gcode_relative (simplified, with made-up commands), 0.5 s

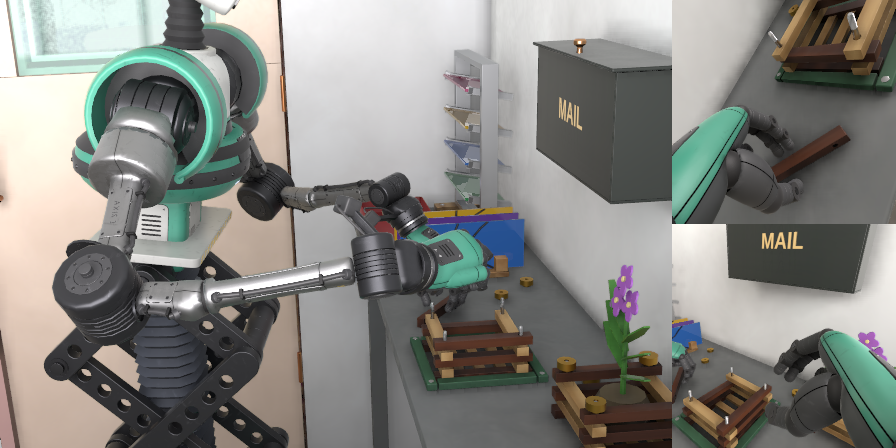R 454 -297 212, 7 70 -71, 84 34 43, 32, tips 15 23 125, 24 71 126, 6 70 125, -10 40 66, -22 39 59. L 448 86 23, 1 0 -100, -87 49 -1, 33, tips 15 -23 124, 24 -71 125, 7 -71 125, -10 -40 66, -21 -39 60. Base. Camera 402 -1432 641, -8 95 -29, 100 8 -4

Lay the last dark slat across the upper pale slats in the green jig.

T1 G91 G1 X0.0 Y0.0 Z0.0 A0.0 B0.0 C0.0 S32.6
T2 G91 G1 X-8.8 Y5.2 Z0.7 A-0.1 B0.5 C-0.5 S33.1
